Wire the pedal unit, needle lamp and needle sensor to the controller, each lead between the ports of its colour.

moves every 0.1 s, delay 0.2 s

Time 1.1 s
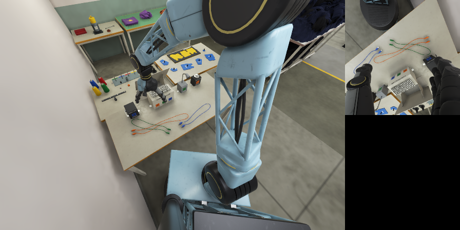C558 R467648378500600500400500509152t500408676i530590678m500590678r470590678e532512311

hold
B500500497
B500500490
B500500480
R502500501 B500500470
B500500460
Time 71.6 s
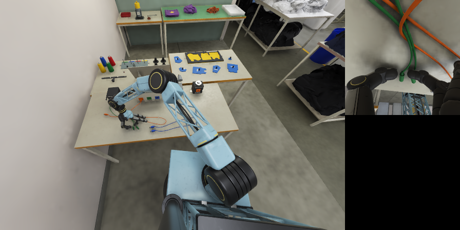C558 R414731367523593472588493547022t500477657i530624657m500521660r470625657e490601364

R499501501
hold
Rt500498502
hold
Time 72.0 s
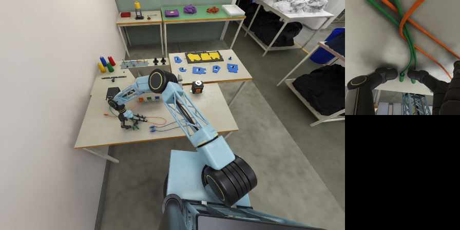C558 R413731367523593472588493547021t500477657i530624657m500521660r470625657e490602364

Rt500499502m500499500
Rt500503501m500496500
Rt500504500m500495500
Rt500504500m500495500
Rt500503500m500495500
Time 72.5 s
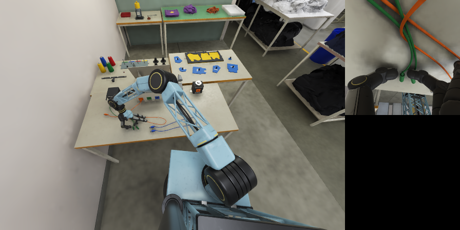C558 R413731367523593472588493547016t500479657i530624657m500519660r470625657e490602364

Rt500503501m500495500
Rm500495500
Rt500503501m500495500
Rt500503500m500495500
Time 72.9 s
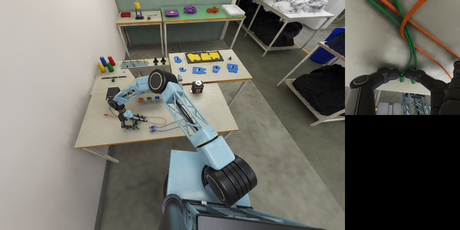C558 R413731367523593472588493547007t500482657i530624657m500513660r470625657e490602364

Rt500504500m500495500
Rt500499500m500495500
Rm500495500
Rm500494500
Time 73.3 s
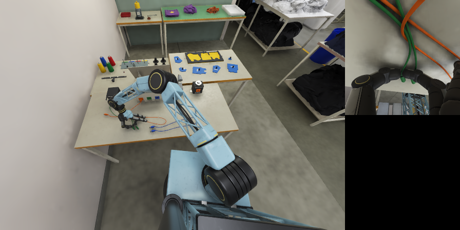C558 R413731367523593472588493547001t500485657i530624657m500509660r470625657e490602364

R501500500t500502500i500499501m500497498r500498502
Rt500505499i500494505m500494496r500493506
R500501499t500508497i500493506m500491493
R500500499i500492506m500491494r500493506
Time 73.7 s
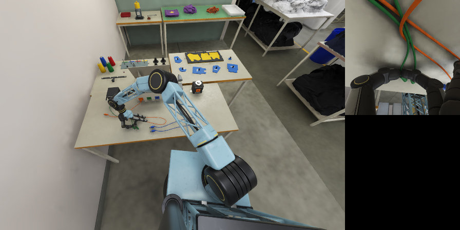C558 R413731368523593472588492547000t500484657i530623658m500506660r470623658e490602364

Rt500506498i500492506r500492506
R500494499t500506498i500492506r500492506
R501486500t500507497i500492505m500489493r500496503
R501477500t500505498i500493505m500492495r500498501
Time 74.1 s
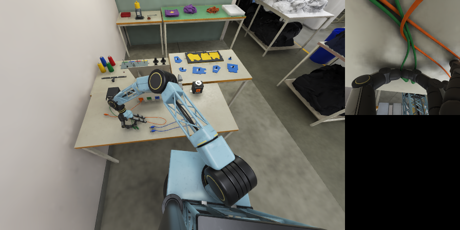C558 R413731367524593472588492547000t500485657i530616664m500506661r470613666e490601364

R501474500t500503499i500498501m500494497r500500499
R500481500i500501500r500501499
Ri500502499r500501499
Ri500502499m500494496
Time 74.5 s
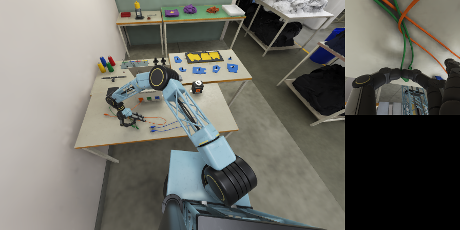C558 R413721367523593472588492547000t500485658i530611668m500506661r470612667e492595364

hold
hold
R499509499r500501500
R496520498
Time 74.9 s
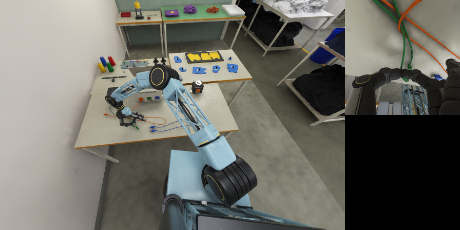C558 R413721367523593472588492547000t500485658i530612667m500506661r470612667e492595364

R495524497
R496521497
R498513498r500501499
hold
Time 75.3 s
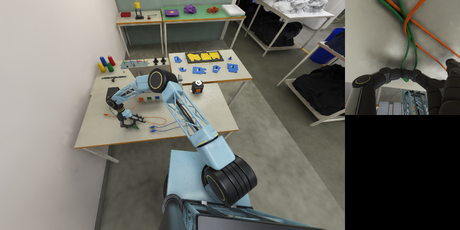C558 R412730367524593472588492547000t500485658i530613666m500506661r470613666e489602364

Ri500499501
Ri500499501
Ri500499500
Rt500502499i500501499m500498497r500502498
Rt500496500i500505496m500507499r500506495
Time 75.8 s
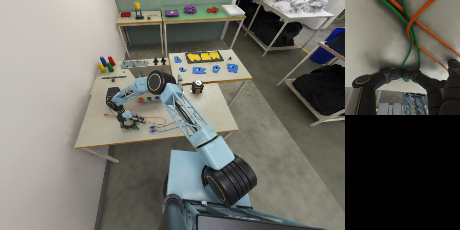C558 R411731366524593473588491547000t500485658i530616664m500506661r470614665e488603363

Rt500491500i500508494m500514499r500510492
Rt500490501i500507494m500515500
Rt500490501m500510500
Rt500492501
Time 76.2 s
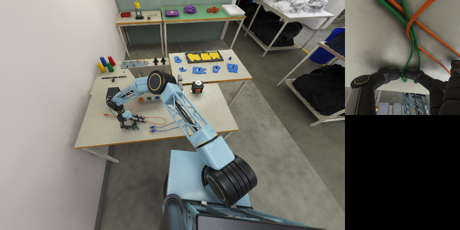C558 R412731366524593472588492547013t500480657i530624658m500517660r470623658e489603363

R500500499i500504496
Rt500495502i500505496
hold
Rt500498502
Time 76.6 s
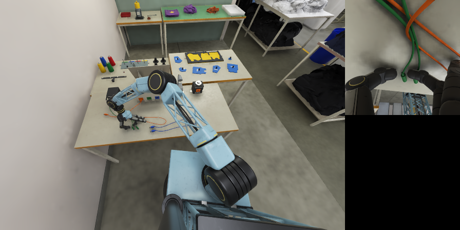C558 R412731366523593472588492547024t500475657i530621660m500521660r470624657e489603364

Ri500501499
Rt500499502
Rt500500502
R500501499500494499500e494499495
R501502499500487499500t500500501
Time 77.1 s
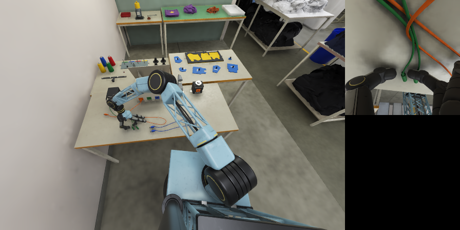C558 R411731366523593472588492547024t500474658i530625657m500521660r470624657e489603364

R502502498500483499500t500501501
R503502497500482500500
R502503497500487500500
R501504498
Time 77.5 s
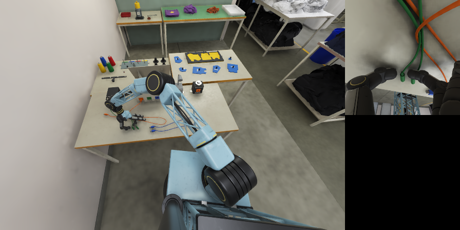C558 R412731366528593476578492562023t500475658i530625657m500521660r470624657e487603362

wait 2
R502503499
R502502499
hold
R502502499t500498502
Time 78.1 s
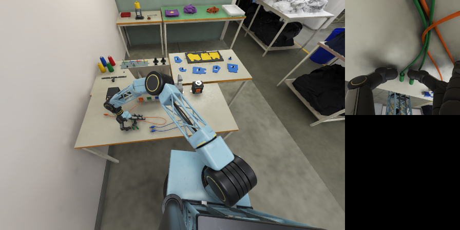C558 R412731366529593478573493568021t500477657i530625657m500521660r470624657e486603361

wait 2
Rt500500501m500498500
Rt500504501m500495500
Rt500504500
Rm500495500
Rt500503500m500495500
Rt500503501m500495500
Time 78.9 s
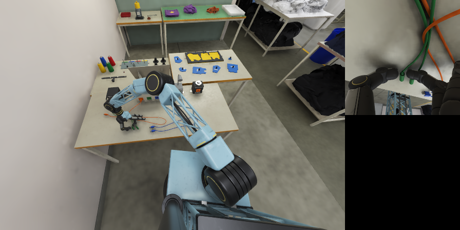C558 R412731365529593478573493568014t500480657i530625657m500517660r470624657e486602362

Rm500495500
Rt500503501m500495500
Rt500504500m500495500
Rm500495500
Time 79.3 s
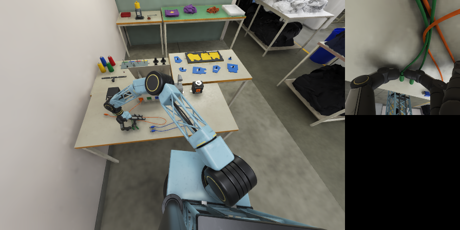C558 R412731365530593478573493568007t500482657i530625657m500512660r470624657e486602361

Rt500504500m500495500
Rt500499501m500498500
Rt500502499i500498502m500495497r500499501
Rt500504498i500495505m500492495r500495504
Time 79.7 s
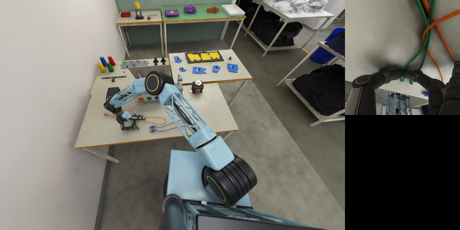C558 R412731365530593478573493568000t500485658i530625657m500509661r470624657e486602361

R501502500t500503499i500494506m500494496r500494505
Rt500504499i500493506m500493496r500493506
R500502499t500504498i500492506m500492495r500492506
R500502499i500491507m500491495r500492506
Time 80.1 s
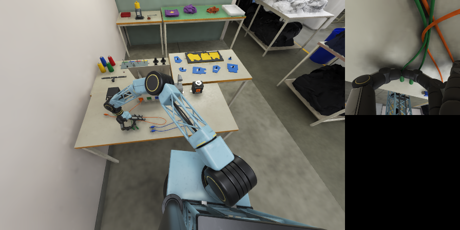C558 R412731365530593479573492568000t500485657i530623659m500508661r470620661e486602361

Rt500505498i500491507
R500501499m500490494r500494504
R500494498t500506497i500494505m500489493r500497502
R499486498i500496503m500488493
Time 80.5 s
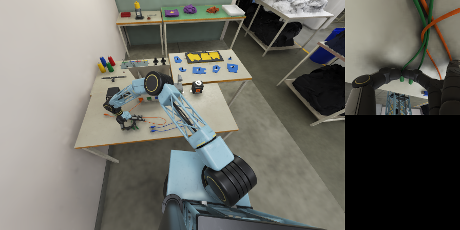C558 R412731366531593480572490568000t500485658i530619662m500508661r470611668e485602361

R500478499t500507496m500487492
R501475501i500503498
R501483501t500508496i500503497m500486491r500499501
Ri500501499r500496502
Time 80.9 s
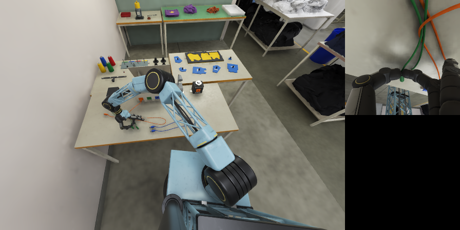C558 R413724365530593479573492568000t500485658i530611668m500508661r470609669e487599361

Ri500498501m500485491r500495503
Ri500499501r500495503
Ri500506496r500508494
Ri500506496r500515489
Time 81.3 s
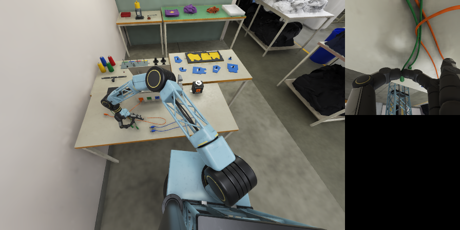C558 R412722365530593479573492568000t500485658i530606671m500508662r470605672e488596361

Ri500506496r500515489
Ri500506495r500513490
Ri500506495r500509493
Ri500506495r500506495
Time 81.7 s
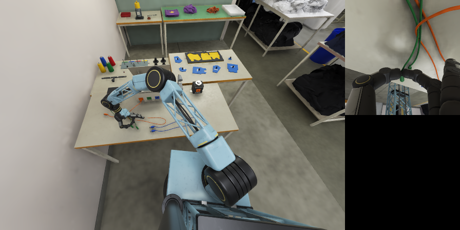C558 R412722365530593479573492568000t500485658i530612667m500508662r470618662e488596361

hold
Ri500506495m500485490
hold
hold
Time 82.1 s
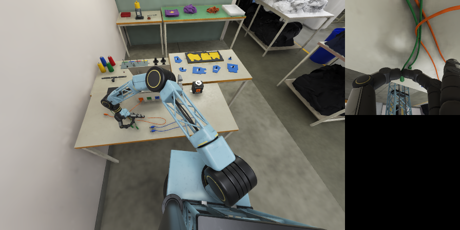C558 R412722365530593479573492568000t500485658i530614666m500508662r470624658e488596361

R500490508500489500500e497494496
R500481516500479500500e493490493
R500478518501475500500e495489494
R502483516501474500500e498491496
R504485516500473500500e501489497
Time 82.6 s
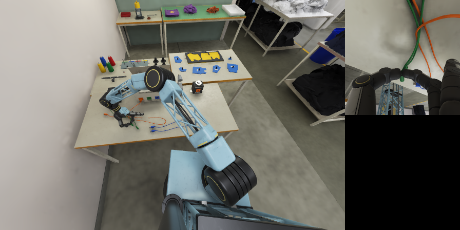C558 R412717370533593485558492581000t500485658i530614666m500508662r470624658e486593360

R505486514500474500500e503488498
R506489513501474500500
R507491513501474500500
R508491513500474500500
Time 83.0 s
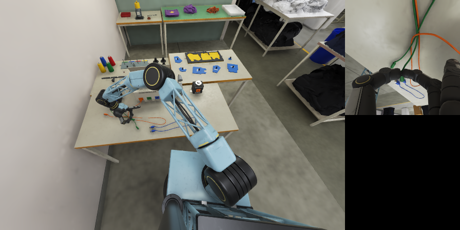C558 R414711376536593497528493596000t500485658i530614666m500508662r470624658e487590359

R509493513500474500500
R510494513500474501500
R511495512500474501500
R512496512500474500500
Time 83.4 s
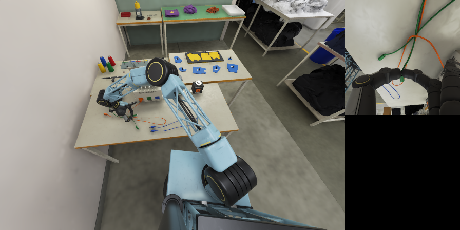C558 R417708382534593511489492599000t500485658i530614666m500508662r470624658e491584360

R512498512501474500500
R512499512500474501500
R514500511500474501500
R515500512500474501500e524485505
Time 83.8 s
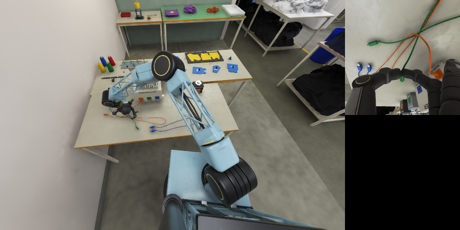C558 R422706388526593525448492585000t500485658i530614666m500508662r470624658e501577362

R514501511500474501500
R515502511499474501500
R516504512499474500500
R517505513500474500500
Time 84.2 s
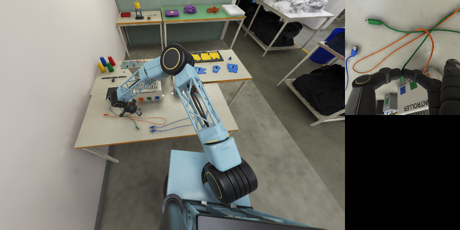C558 R427707393515594532422491563000t500485658i530614666m500508662r470624658e509573364

R518506513500474501500
R520507515499474501500
R522510518499475500500
R524515523499481500500
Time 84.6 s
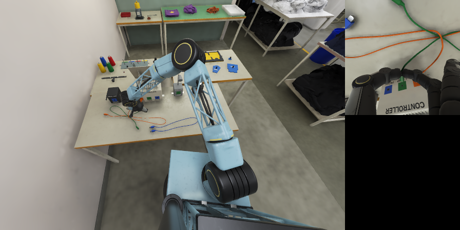C558 R434709398502594534404492528000t500485658i530614666m500508662r470624658e521571368

R526518527499488501500
R521518529499495501500
R513515526
R505509515
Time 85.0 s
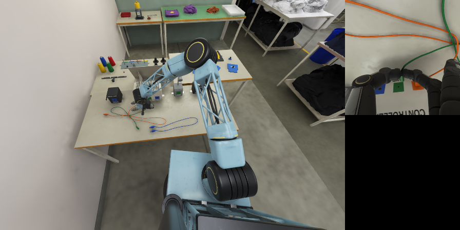C558 R443715407492594532400492500000t500485658i530614666m500508662r470624658e534573372

hold
hold
R500499500
R500500503500499500500
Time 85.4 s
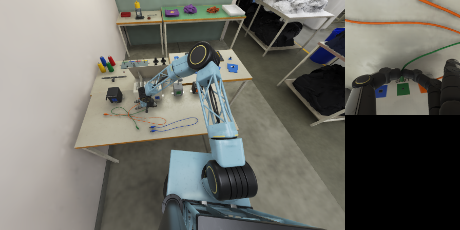C558 R447719414491595531400491499000t500485658i530614666m500508662r470624658e537578374

R500501514500496500500
R500502521500495500500
R500502515
R499501504
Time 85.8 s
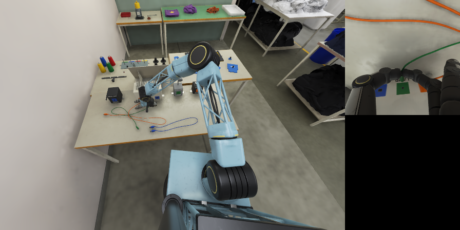C558 R446719417491595531400491497000t500485658i530614666m500508662r470624658e538578375

R499499499
hold
R501500501
hold
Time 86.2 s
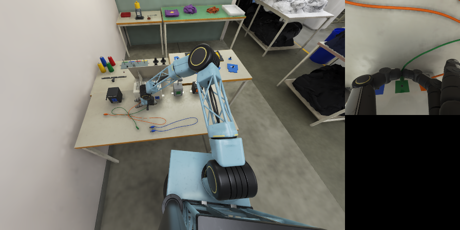C558 R446720420490595531401491494000t500485658i530614666m500508662r470624658e538580376

R502496493
R503490480
R504479469
R504467464
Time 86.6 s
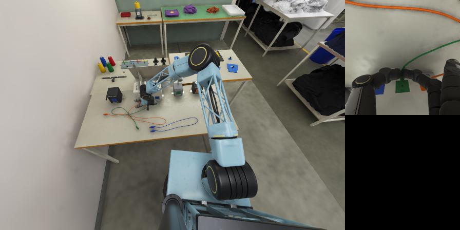C558 R447719418490595531401491494000t500485658i530614666m500508662r470624658e539577375

R504463465
R504464469
R503475478
R501488489
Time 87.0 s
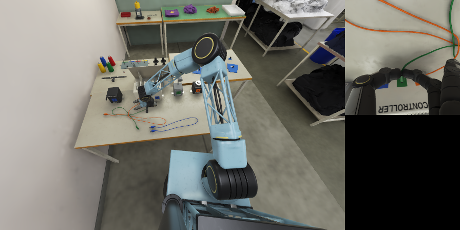C558 R448706404490594532401491494000t500485658i530614666m500508662r470624658e541563368

hold
R500500501
hold
hold
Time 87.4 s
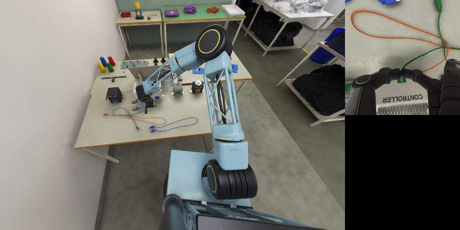C558 R449701400490594531401491494000t500485658i530614666m500508662r470624658e542560366

R501500500500500501500
R501499500500500508500
R501499501500500515500e530501503
R502498501499500518500
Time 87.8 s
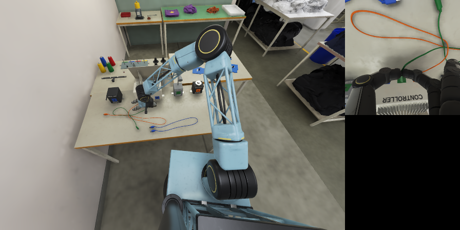C558 R449701400488594531401490494000t500485658i530614666m500508662r470624658e544560367

R501499499499499519500
R500499499499499519500
R501500499499499520500e554532514
R501500500499500520500
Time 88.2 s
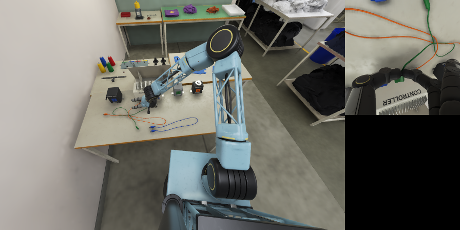C558 R449700400465589530406465494000t500485658i530614666m500508662r470624658e560563369

R502500501499500520500e564554514
R501499501499500520500e561559510
R500499500500500519500e558561506
R500499500500500519500e556566502
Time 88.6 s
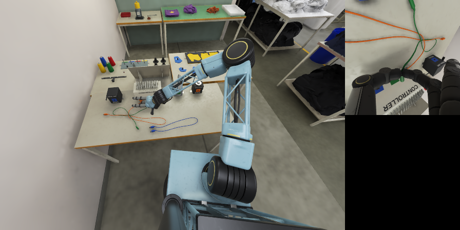C558 R448700400443577529419441495000t500485658i530614666m500508662r470624658e584582375

R500500500500500518500
R501504503499499508500
R500510507499499494500e482481503
R497512508500499485500e453450505
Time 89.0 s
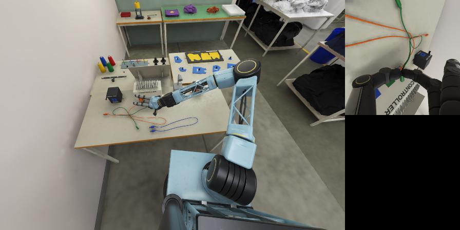C558 R448700400427562528434425496000t500485658i530614666m500508662r470624658e599601375

R497511507500500482500e441440501
R499509507500500481500e435441497
R498508506500500481500e433445492
R498507507500499481500e434453490
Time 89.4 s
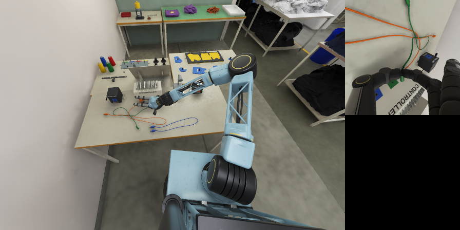C558 R448705403437573527424436495000t500485658i530614666m500508662r470624658e585588376

R499507506501499481500e436462488
R498507506502500481500e436470487
R497509506502500481500e442482489
R497510507502500481500e451495494
